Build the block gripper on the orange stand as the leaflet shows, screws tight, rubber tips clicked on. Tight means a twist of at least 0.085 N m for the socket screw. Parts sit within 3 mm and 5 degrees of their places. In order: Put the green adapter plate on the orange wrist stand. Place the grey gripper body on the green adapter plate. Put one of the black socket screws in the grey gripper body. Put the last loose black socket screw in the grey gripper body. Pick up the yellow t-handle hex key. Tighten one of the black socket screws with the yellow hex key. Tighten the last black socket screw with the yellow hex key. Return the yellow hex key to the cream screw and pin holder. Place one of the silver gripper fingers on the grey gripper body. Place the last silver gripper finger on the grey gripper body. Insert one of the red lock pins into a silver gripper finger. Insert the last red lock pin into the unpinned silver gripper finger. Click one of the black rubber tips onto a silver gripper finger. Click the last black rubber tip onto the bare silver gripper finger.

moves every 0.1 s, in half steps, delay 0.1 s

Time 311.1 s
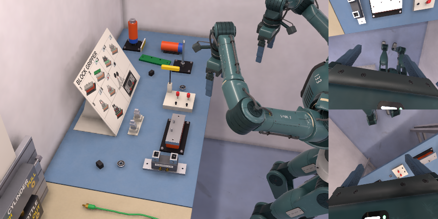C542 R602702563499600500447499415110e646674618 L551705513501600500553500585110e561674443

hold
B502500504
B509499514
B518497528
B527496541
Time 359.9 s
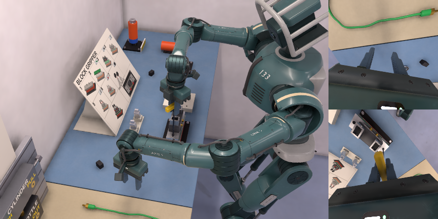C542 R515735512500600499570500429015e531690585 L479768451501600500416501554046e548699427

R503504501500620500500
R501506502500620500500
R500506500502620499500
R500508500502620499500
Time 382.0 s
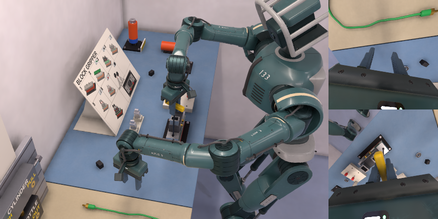C542 R515735512499600500448499415015e531689585 L479768451501600500416501554046e548699427

R500500500502380499500
R500500500502382499500
R500508500500382500500
R500514500500390500500
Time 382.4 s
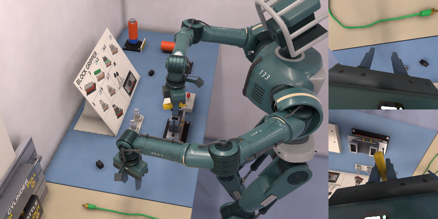C542 R515735511500600500534500406015e531691584 L479768451501600500416501554046e548699427

R500510500500432500500
R500510500500474500500
hold
hold
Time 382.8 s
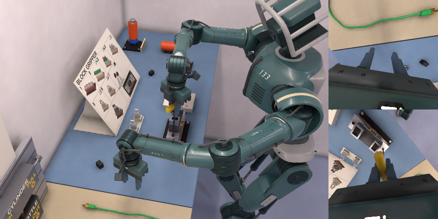C542 R515735512499600500570500428015e531693584 L479768451501600500416501554046e548699427

R499506498500548500500
R499504498500594500500e502488503
R498506501500610500500
R498508501500612500500
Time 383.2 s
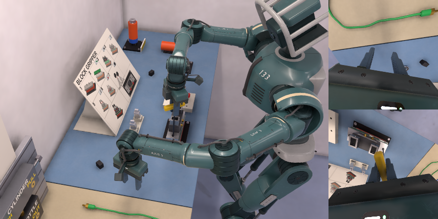C542 R515735511499600500533500406015e531691584 L479768451501600500416501554046e548699427

R500508500500614500500
R500510500500614500500
R500510500500612500500
R498510501500614500500
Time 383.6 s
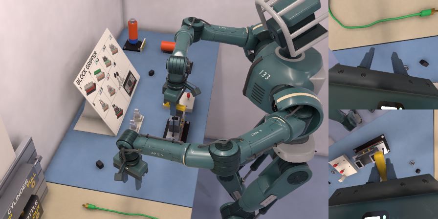C542 R515735511499600500453499412015e531690585 L479768451501600500416501554046e548699427

R498510501502614499500
R498510501502614499500
R500510500500612500500
R500510500500612500500
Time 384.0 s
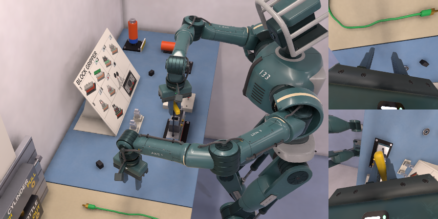C542 R515735511499600500401499486015e532688584 L479768451501600500416501554046e548699427

R500510500500612500500
R500510500500614500500
R500510500499612498500
R500510500499612498500
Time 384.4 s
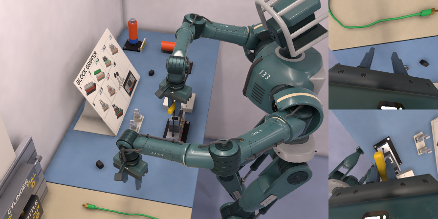C542 R515735512499600500423500564015e532685585 L479768451501600500416501554046e548699427

R499510498499614498500e504484499
R499510498500614500500
R500510500500612500500
R500510500500612500500
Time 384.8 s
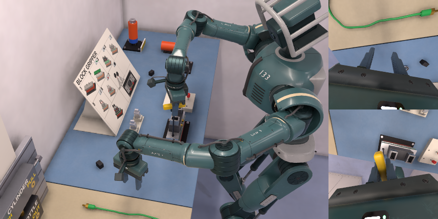C542 R514735512500600500485500599015e533682585 L479768451501600500416501554046e548700427

R500510500500612500500
R499510498500612500500
R499510498500614500500
R500510500500614500500
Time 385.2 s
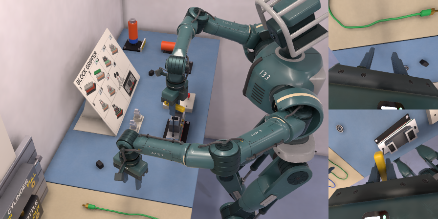C542 R515735512500600500563500578015e534679584 L479768451501600500416501554046e548700427

R500510500498614501500
R500508500498598501500
R499500498499518498500
R499494498500432500500
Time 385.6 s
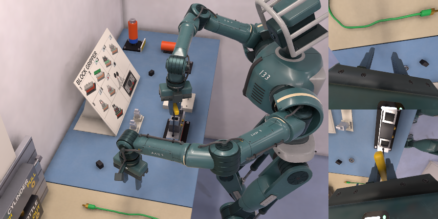C542 R515735511500600500597500525015e535676584 L479768451501600500416501554046e548700427

R500492500500390500500
R500494500500382500500
R498498501500382500500
R500502500500380500500
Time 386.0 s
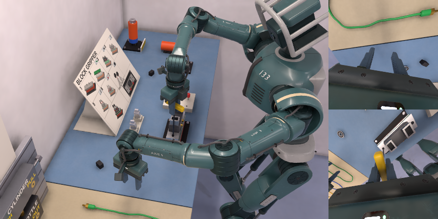C542 R515734511500600499555500584015e534678584 L479768451501600500416501554046e548700427

R500502500500382500500
R500500500500382500500
R500500500500382500500
R500500500500382500500
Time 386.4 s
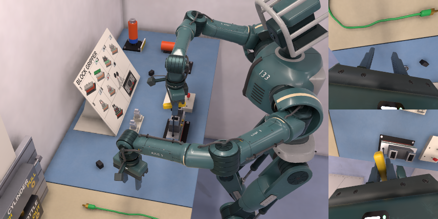C542 R515734511500600500469500595015e533683585 L479768451501600500416501554046e548699427

R502500499500382500500
R502502499500380500500
R500500500500382500500
R500500500500382500500
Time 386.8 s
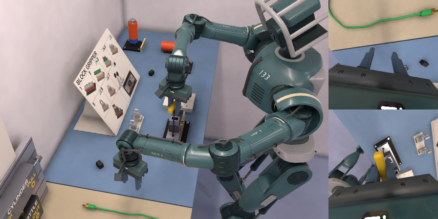C542 R515735511500600500407500536015e532686584 L479768451501600500416501554046e548699427

R500500500500380500500
R500500500500382500500
R500502500500382500500
R500500500500382500500
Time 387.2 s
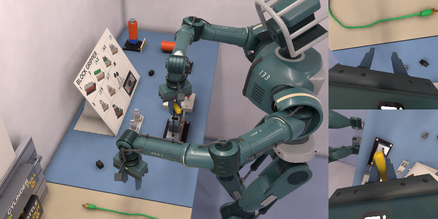C542 R515735511499600500420499440015e531689584 L479768451501600500416501554046e548700427

R500500500500380500500
R500500500502382499500
R500500500502382499500
R502500499500382500500
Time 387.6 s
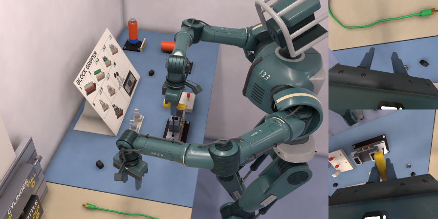C542 R515735511500600500485500401015e531691584 L479768451501600500416501554046e548700427

R501508502500382500500
R499514503500390500500
R500510500500432500500
R499510498500476500500
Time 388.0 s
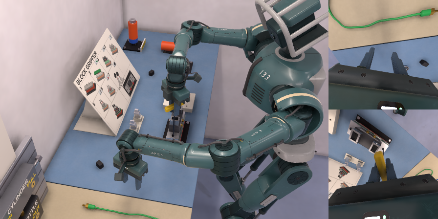C542 R515735512500600499563500422015e531693584 L479768451501600500416501554046e548699427

R499510498500496500500
hold
R500508500500508500500
R497506499500550500500
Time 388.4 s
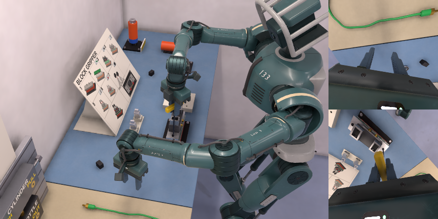C542 R515735512500600500566500425015e531693584 L479768451501600500416501554046e548700427

R497504499500596500500e501490502
R497504499500616500500
R500506500501622502500
R500508500501620502500
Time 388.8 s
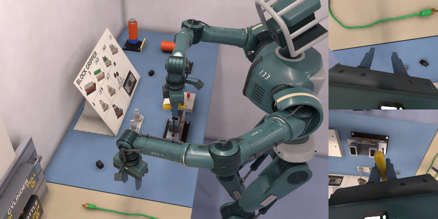C542 R515735511500600500503500400015e531692584 L479768451501600500416501554046e548699427

R498510501500620500500
R498510501500622500500
R500510500500620500500
R500510500500620500500
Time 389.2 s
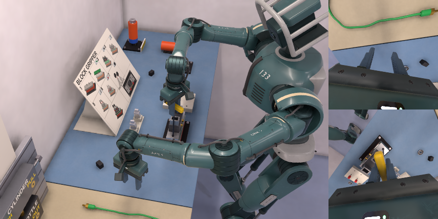C542 R515735511500600500417500444015e531690584 L479768451501600500416501554046e548699427

R498510501500620500500
R498510501500622500500
R497510499502622499500
R499510498502622499500e503486498
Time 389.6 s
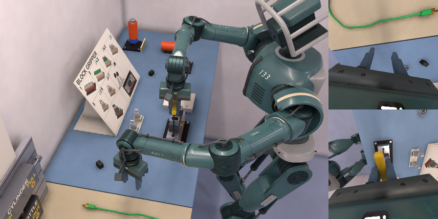C542 R515735511500600499402500518015e532688585 L479768451501600500416501554046e548699427

R500510500500622500500
R500510500501620502500
R498510501500620500500
R498510501502622499500
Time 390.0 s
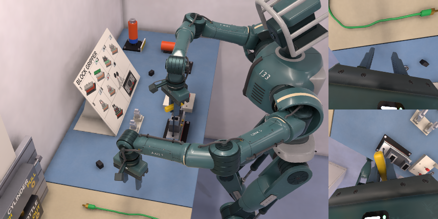C542 R515735511500600499453501588015e532685585 L479768451501600500416501554046e548699427

R498510501502620499500
R500510500503620501500
R500510500503620501500
R498510501500620500500
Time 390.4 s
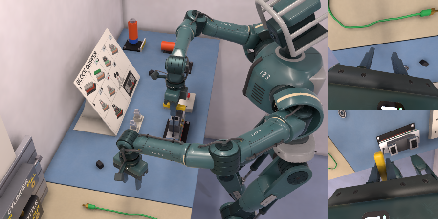C542 R515735511500600499539501592015e533682585 L479768451501600500416501554046e548699427

R498510501500622500500
R498510501502620499500
R500508500502604499500
R500500500502522499500
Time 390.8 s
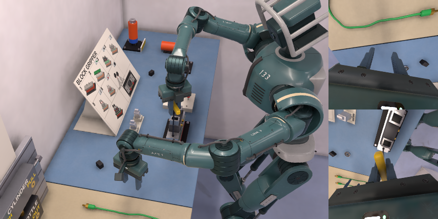C542 R514735511500600499596500529015e534679585 L479768451501600500416501554046e548699427

R500492500503434501500
R500492500500392500500
R500496500500382500500
R498500501500382500500
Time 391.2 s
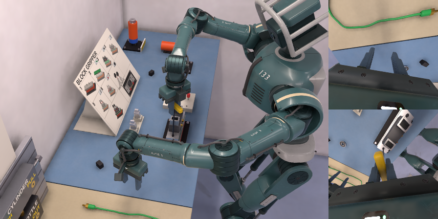C542 R514734511500600500572500569015e534679584 L479768451501600500416501554046e548699427

R500500500500380500500
R502500499500382500500
R502500499500382500500
R500500500500382500500
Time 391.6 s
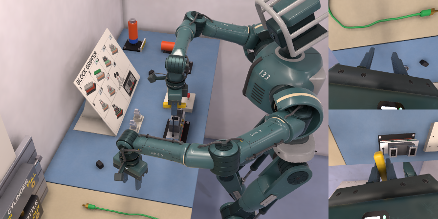C542 R514734511500600500491500600015e533683584 L479768451501600500416501554046e548699427

R500500500499382498500
R500500500500382500500
R500502500500380500500
R502502499500380500500
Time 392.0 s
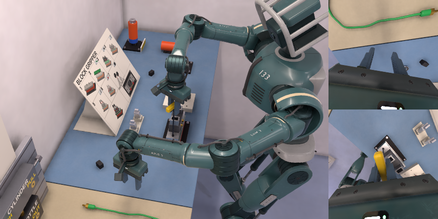C542 R514734511500600500417500555015e532686584 L479768451501600500416501554046e548699427

R500500500500382500500
R500500500500382500500
R500500500500382500500
R500500500500382500500
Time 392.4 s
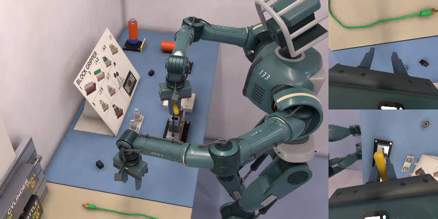C542 R514735511500600500405500470015e531689584 L479768451501600500416501554046e548699427

R501500502500380500500
R501500502500380500500
R500500500502382499500
R499500498502380499500
